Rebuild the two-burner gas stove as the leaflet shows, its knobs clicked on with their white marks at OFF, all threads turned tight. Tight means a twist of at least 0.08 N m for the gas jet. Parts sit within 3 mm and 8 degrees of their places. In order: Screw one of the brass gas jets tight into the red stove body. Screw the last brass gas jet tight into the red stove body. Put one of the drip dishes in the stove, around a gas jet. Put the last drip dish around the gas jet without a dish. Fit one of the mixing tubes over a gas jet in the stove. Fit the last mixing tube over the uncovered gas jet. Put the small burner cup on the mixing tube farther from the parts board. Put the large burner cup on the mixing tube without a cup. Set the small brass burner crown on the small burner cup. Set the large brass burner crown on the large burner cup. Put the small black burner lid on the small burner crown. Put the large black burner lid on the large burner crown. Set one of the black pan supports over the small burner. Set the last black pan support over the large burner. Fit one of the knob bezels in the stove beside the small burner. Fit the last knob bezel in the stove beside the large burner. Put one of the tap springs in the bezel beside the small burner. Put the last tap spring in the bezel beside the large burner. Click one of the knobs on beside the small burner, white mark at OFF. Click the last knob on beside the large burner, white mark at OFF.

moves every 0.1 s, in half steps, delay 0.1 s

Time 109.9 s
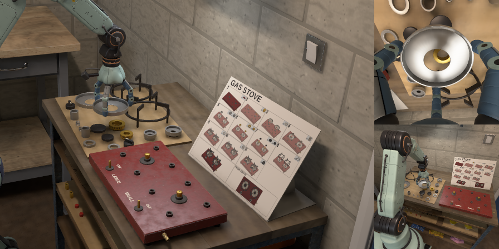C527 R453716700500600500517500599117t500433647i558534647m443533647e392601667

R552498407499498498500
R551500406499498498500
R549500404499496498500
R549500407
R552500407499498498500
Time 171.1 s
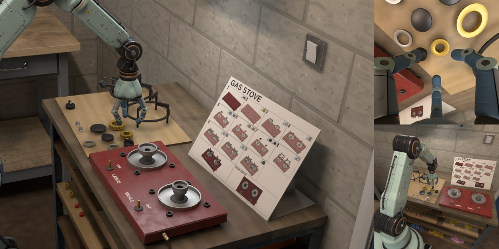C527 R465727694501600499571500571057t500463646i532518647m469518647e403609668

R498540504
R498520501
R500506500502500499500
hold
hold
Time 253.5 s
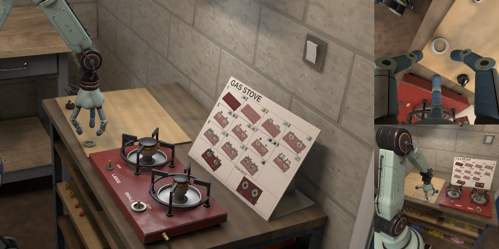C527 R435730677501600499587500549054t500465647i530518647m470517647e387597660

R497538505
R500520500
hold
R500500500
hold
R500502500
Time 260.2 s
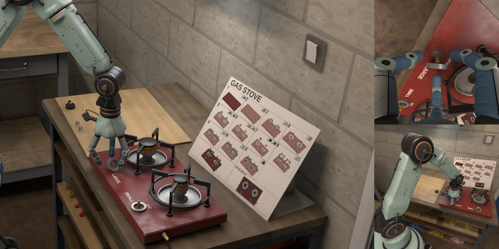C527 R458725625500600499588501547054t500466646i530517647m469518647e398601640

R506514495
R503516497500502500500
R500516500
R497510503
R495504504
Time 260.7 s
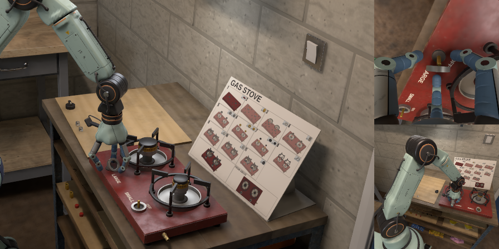C527 R459729624500600499589501545054t500466646i530517647m469518647e401603639

R495500504
R494500505
R494500505
R495500504
R495500504
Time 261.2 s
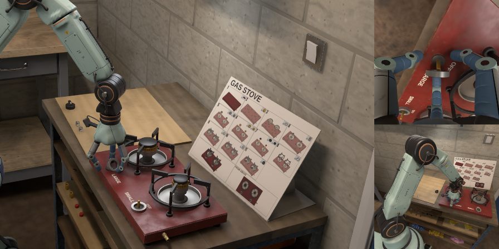C527 R457729625500600499589500545054t500466646i530517647m469518647e400602640

R495500504
R497500503
R497500503
hold
hold
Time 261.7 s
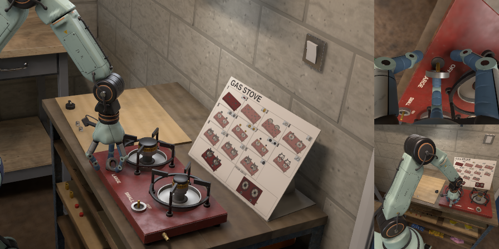C527 R456729626500600499589500545054t500466646i530517647m469518647e400602640

hold
R498500501
R497498503
R497498503
R496498501
R497498503
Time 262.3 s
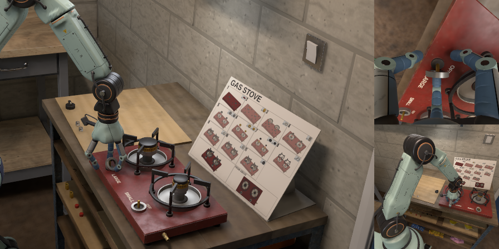C527 R456728626500600499589500545054t500466646i530517647m469518647e399601641

R497498503t500499500
R498498501
Rm501499499
hold
hold
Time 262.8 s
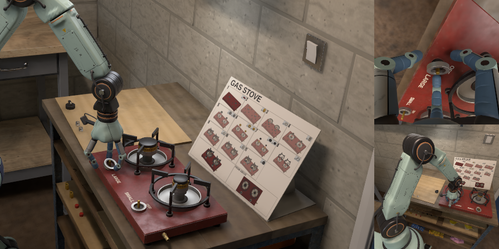C527 R455728627500600499589500545055t500465646i530517647m469518646e398601641

Rm501499500
hold
hold
hold
hold
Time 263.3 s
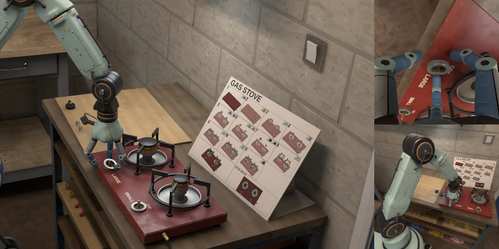C527 R455728627500600499589500545054t500465646i530517647m469518646e398601641

R500500500
R502500499
R504500499
R504500499
R504502499
R506502498
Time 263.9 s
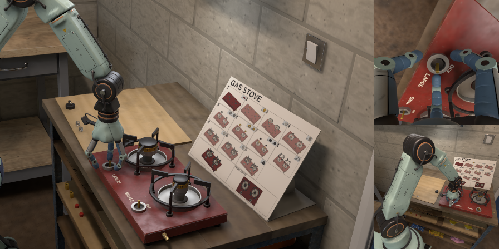C527 R456728626500600499589500545054t500465646i530517647m470517646e399602641

R506502498
R504504499
hold
hold
hold
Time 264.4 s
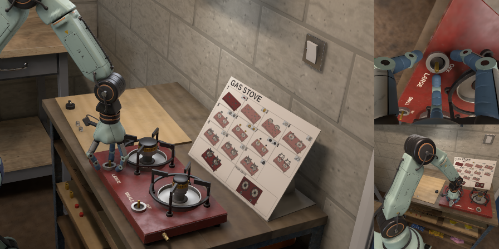C527 R457729626500600499589500545054t500465646i530517647m470517646e400602640

Rt500504500i496498500m504498500
hold
Rt500504500i496498500m504498500
Rt500504500i496497500m504498500
Rt500504500i496497500m504498500
Rt500504500i496497500m504498500
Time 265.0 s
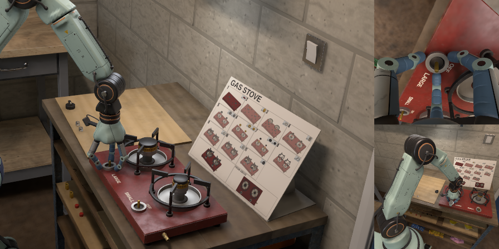C527 R457729626500600499589500545041t500471646i525514647m476514646e400602640

Rt500504500i496498500m501499500
Rt500499500i499500499
Rt500503499i494497498m506497498
Rt500507497i490494495m511494495
Rt500510497i487493495m514493495
Rm512493495
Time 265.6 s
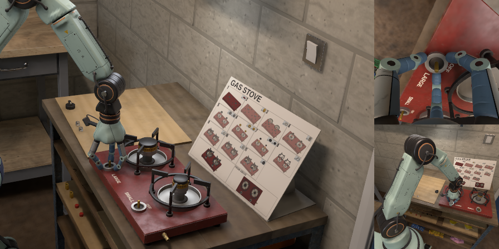C527 R457729626500600499589500545036t500473646i523512646m477513646e400602640

hold
Rt500508497
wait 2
R502500499
R503500497
hold
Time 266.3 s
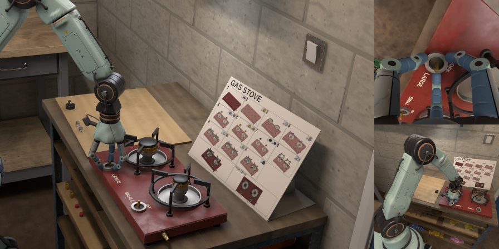C527 R457729626500600499589500545036t500474646i522512646m477513646e400602640

R503502500
hold
hold
Rt500506498i491496497m509495497
Rt500502499i497499499m503498499
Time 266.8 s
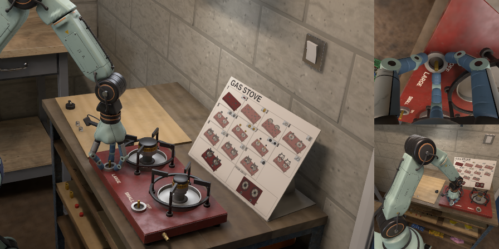C527 R457729626500600499589501545036t500474646i522512646m477513646e400602640

Rt500499500i501501500m499501500
Rt500497500i503502500m497502500
R500500500t500495500i504502500m496502500
Rt500493500i506504500m494503500
hold
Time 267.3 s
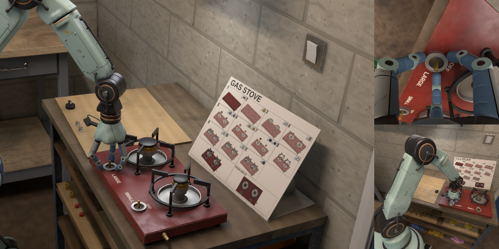C527 R458729626500600499589501545047t500468646i527515646m473515647e400602640

Rm497502500
Rt500499501i501501500
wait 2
R500484500t500511500i490495500m510494500
R497468505t500513500
R487464527t500506500i496498500m504498500
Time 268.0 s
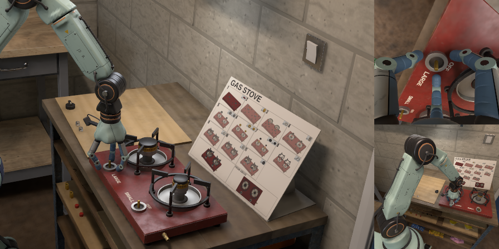C527 R458726626500600499589500545043t500471647i526515647m474514647e398601641

R475470554t500505498i494497498m506497498
R466480577500502500500t500502500i497498500m503499500
R461492589t500504499i496498499m504498499
R458498595t500506498i494496497m507496497
R456500596503502500500t500499500i501501500m499500500
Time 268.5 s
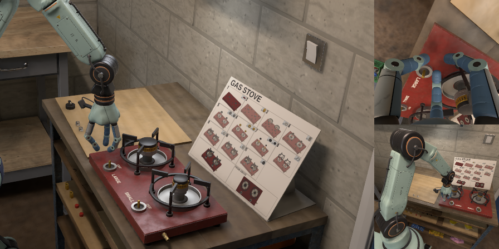C527 R449721645500600499590500544027t500479646i519511646m481511646e388595649

R456500596t500501500i498499500m502499500
R458500595501502502500t500504499i495497499m505497499
R456500596t500507497i491495496m509495496
R457504593501502502500t500497502i503502502m497502502
R456506596
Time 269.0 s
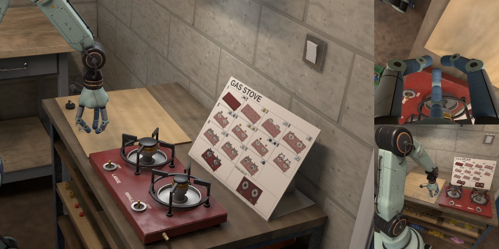C527 R438721671500600499590500543012t500485644i512507643m489506643e381593657

R456508596503502500500t500494502m493504503
R459516594
R460524591501502502500t500499500
R466536577501502502500
R475546559
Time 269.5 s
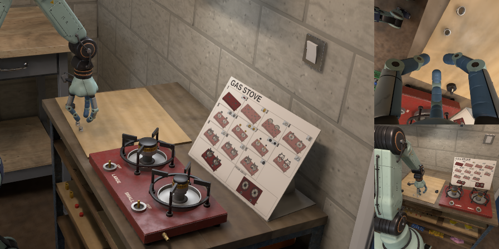C527 R426725697501600499591500541028t500478647i519511647m481511647e382596667

R486544533
R496534511
R498520501
hold
hold
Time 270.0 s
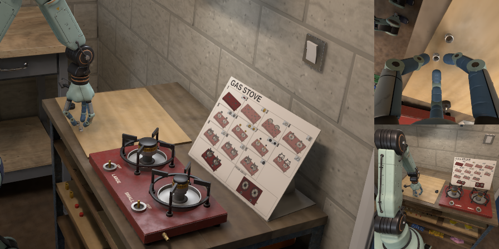C527 R423734703500600500591500541028t500478647i519511647m481511647e386599672

hold
R502510499
R502520499
R500522500
R500518500
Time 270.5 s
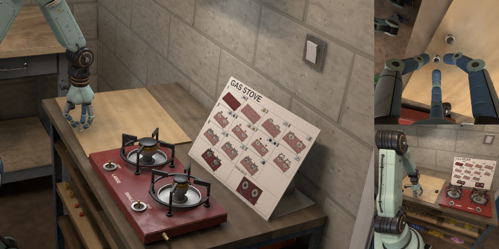C527 R424737703500600500591500541028t500478647i519511647m481511647e388601673

R500510500
hold
hold
Rt500505500i496497500m504498500
hold
Rt500505500i495497500m504498500
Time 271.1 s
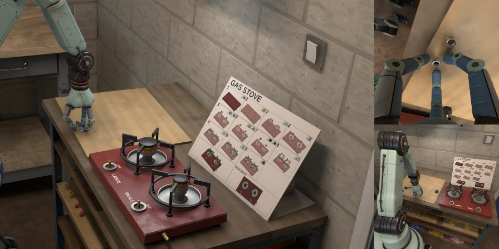C527 R424738703500600500591500541023t500480647i517510647m483510647e389602674

Rt500505500i495497500m504497500
Rt500505500i495497500m504497500
Rt500505500i495497500m505497500
Ri497499500m503499500
Rt500503498i495497497m505498497
